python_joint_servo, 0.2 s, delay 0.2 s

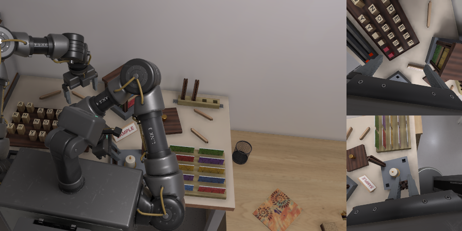R joints 134 -17 -98 124 -77 40 116, 305 -52 179, 12 -48 -87, -97 -24 0, 17. L joints 133 12 -130 96 -57 39 -138, 540 150 201, 0 0 -100, 78 -62 0, 110. Torso joints 720. Base. Camera -410 -260 1266, 65 3 -76, 15 -98 10
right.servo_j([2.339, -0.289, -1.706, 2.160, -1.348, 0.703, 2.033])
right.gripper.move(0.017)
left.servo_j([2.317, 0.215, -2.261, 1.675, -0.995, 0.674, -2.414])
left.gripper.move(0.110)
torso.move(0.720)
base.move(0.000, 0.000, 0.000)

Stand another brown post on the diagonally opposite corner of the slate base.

right.servo_j([2.257, -0.321, -1.742, 2.175, -1.345, 0.623, 2.088])
right.gripper.move(0.000)
left.servo_j([2.315, 0.214, -2.261, 1.675, -0.995, 0.672, -2.414])
